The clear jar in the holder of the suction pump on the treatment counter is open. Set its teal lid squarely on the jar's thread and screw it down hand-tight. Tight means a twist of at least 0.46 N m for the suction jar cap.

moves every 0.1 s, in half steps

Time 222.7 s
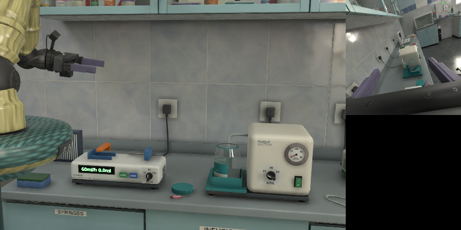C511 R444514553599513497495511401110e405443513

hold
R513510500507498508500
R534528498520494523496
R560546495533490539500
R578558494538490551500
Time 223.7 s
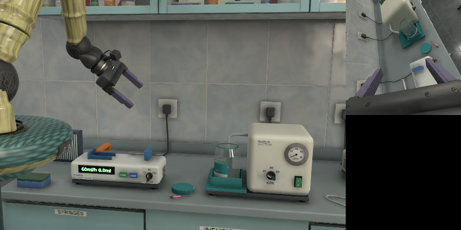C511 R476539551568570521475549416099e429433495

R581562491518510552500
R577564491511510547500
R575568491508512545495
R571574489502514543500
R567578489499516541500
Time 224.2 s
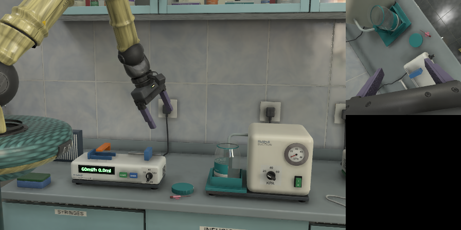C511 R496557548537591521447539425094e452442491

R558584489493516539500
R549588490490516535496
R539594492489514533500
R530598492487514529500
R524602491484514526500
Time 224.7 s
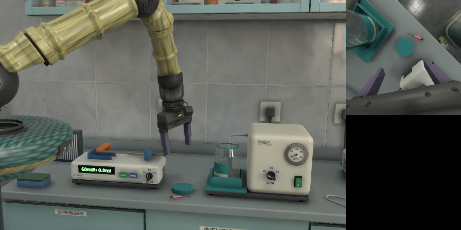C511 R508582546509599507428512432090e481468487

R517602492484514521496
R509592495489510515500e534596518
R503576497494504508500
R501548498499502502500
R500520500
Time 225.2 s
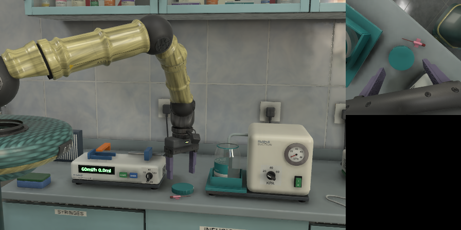C511 R510602545499600500423500436086e489490491

hold
hold
hold
hold
R503514497
R509530495
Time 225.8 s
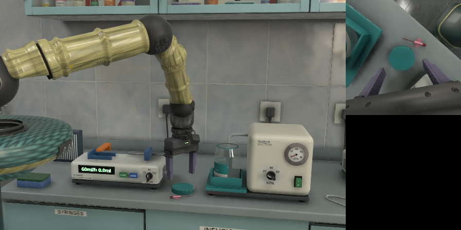C511 R510603545500600500423500436086e489491492

R508544497
R505548498
R501540498501500498500
R500528500
R500514500
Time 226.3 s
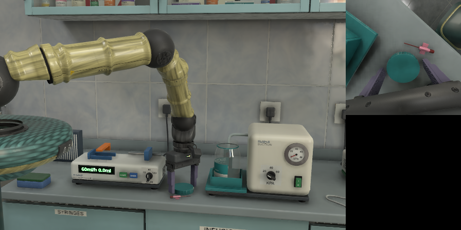C511 R511614544500600500423501436086e490499493

hold
hold
R498498499500500500460
R500498500500500500460
R500500500500500500460
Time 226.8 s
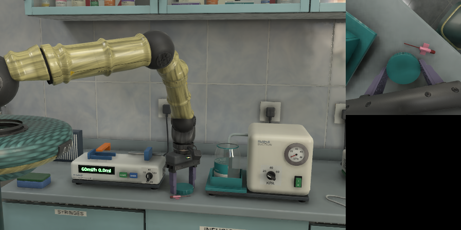C511 R511614544501600501423501436070e490500494

R500500500500500500490
R500500500500500500490
R500500500500500500490
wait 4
R498472499
R500442500500498500500
R500412500500488500500
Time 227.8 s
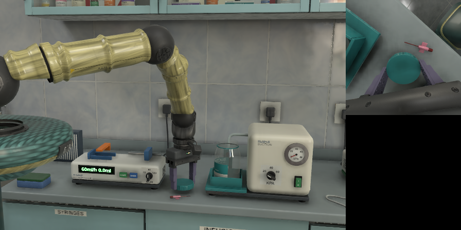C511 R511608544501600501424501435070e489495492

R500398500500474500500
R504392500500462500500
R511392501499452502500
R525398503499448502500
R544404505500446500500
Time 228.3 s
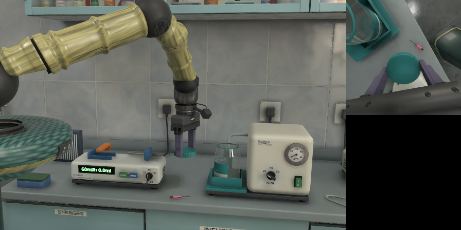C511 R514580544501600501452501412070e488479484

R566420509500444500500
R582436509500444500500
R591460509500450500500
R594476511500458500500
R585490511500466500500
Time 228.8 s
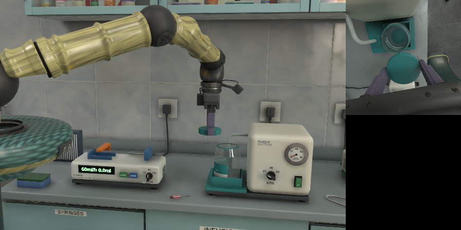C511 R535565546500600500497500400070e491487485

R571498509501474498500
R546502506499484497500
R519502502
hold
hold
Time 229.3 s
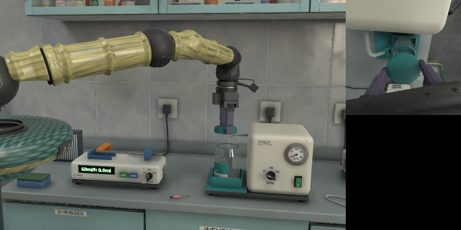C511 R546565548501600500510500401070e490498493

R506512496
R511524496503500499500
R508534497
R506534496
R503530499
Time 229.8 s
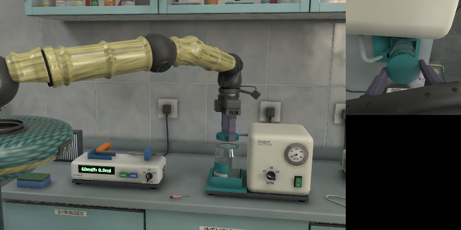C511 R548571547501600501510501401070e491502493

R500524500
R498524499
R499530497
R499516502
hold
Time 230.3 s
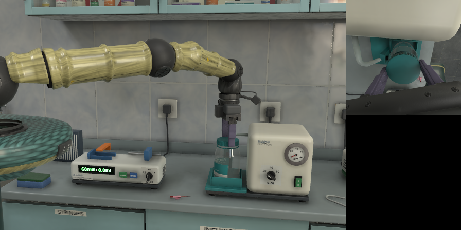C511 R548574547501600501510501401070e491505494

R500516500
hold
R500516500500506500500
R500518500500544500500
R500520500500584500500
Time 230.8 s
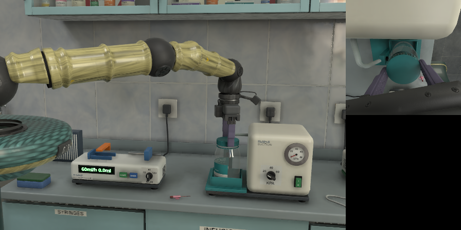C511 R548574547501600501497501400070e491504494

R499522502500602500500e502506501
R499522502500606500500e503508497
R497524501500608500500
R497524501500608500500
R496526500500608500500
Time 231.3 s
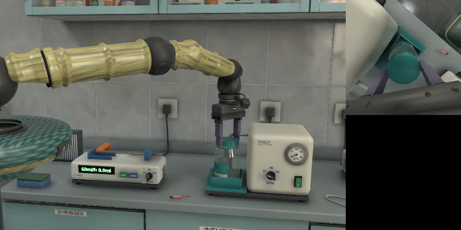C511 R548575546502600501416502445070e490503494

R496526500502608501500
R495528502501608503500
R493528501501606503500
R493528501499606502500
R491530500501608503500
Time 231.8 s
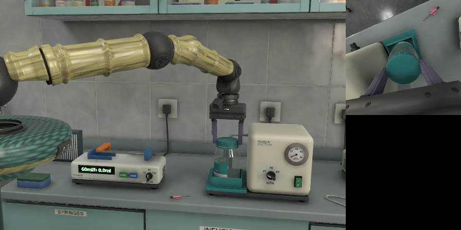C511 R547575546503600501408502539070e489500494

R491530500500608504500
R489532499500606504500
R489532499500606504500e502506501
R487534499500608504500
R488534497499608506500
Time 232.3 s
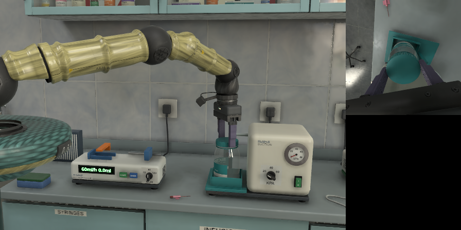C511 R547575546504600502482499598070e488497495

R486536498499608506500
R486538498499608506500
R486538496499608506500
R486540496500606509500
R485540495498602508500
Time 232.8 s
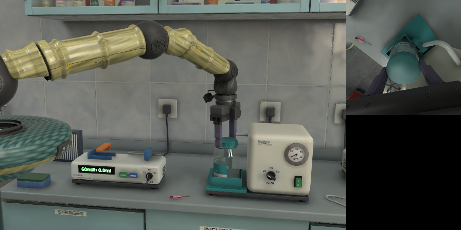C511 R546575546505600502572495569070e486494498

R483542494498580508500
R483542494496556509500
R485542495498544510500
R488542497498540508500
R486542496498536508500
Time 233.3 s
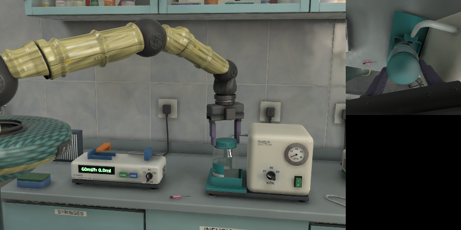C511 R545575546505600502597495523070e485492499

R486542496497532507500
R488542497497526507500
R488542497497518507500
R488542497497512505500
hold
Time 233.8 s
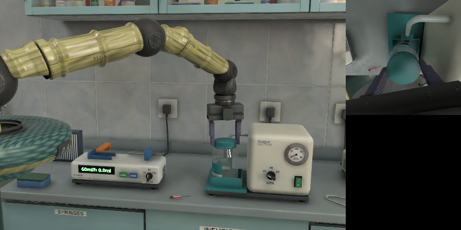C511 R545575546505600502600495505070e484492500

hold
R488542497497516507500
R486540496497526507500
R485540495497528507500
R485542495497526507500
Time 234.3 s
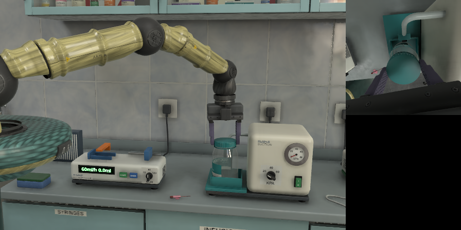C511 R545575546505600502600495493070e483491501

R485542495496520509500
R485542495498516510500
hold
hold
R493522497
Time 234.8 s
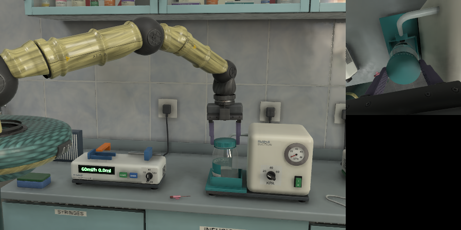C511 R545575546505600502599495485070e483491501

R500506500498506510513
R501504498
hold
R498494499
R500492500
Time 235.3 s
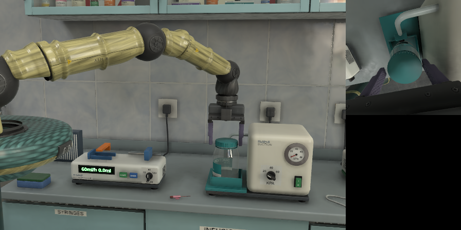C511 R546575546501600501599499483083e484495501

R500478500
R500454500501500498500
R498428499503500493500e491438485
R498418499508500488516
R495426496513500482500
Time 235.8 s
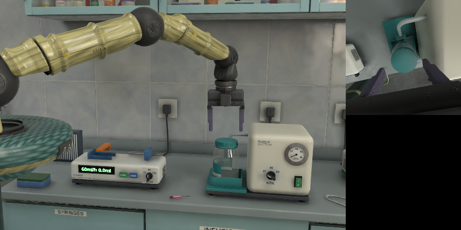C511 R546562546506600504598495483095e482483498

R490440493518500475500
R485448493520500472511
R483452490521500468500
R479456484525500465500
R469458477527500462500
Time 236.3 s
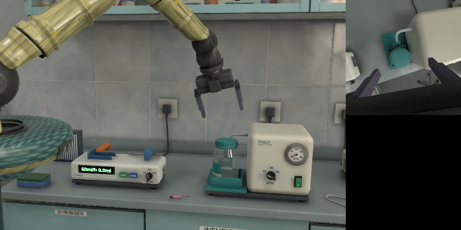C511 R542547543533592522594472479110e469454489

R461460471527500460500
R455464473525500465500
R457470474519500473500
R470480479513500482500
R487492490
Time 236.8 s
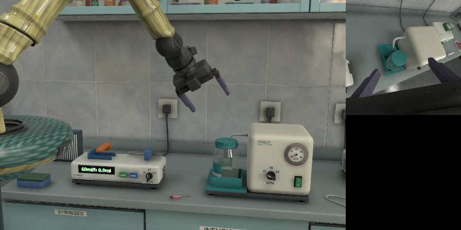C511 R532538536557573539582451472110e452439485

R499500497
hold
R500500500
hold
hold
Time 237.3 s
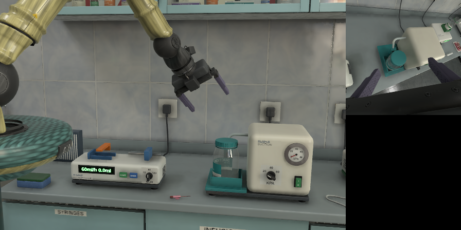C511 R531538536557572539582450471110e452439485

hold
hold
hold
hold
hold
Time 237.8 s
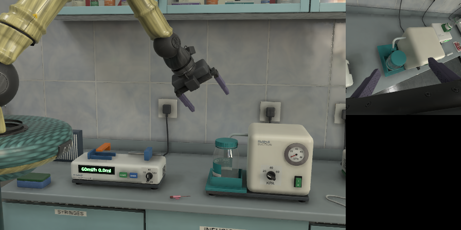C511 R531538536557572539582450471110e452439485

hold
hold
hold
hold
hold
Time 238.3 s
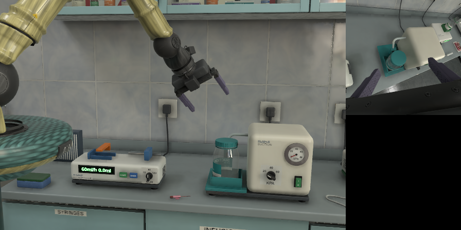C511 R531538536557572539582450471110e452439485

done
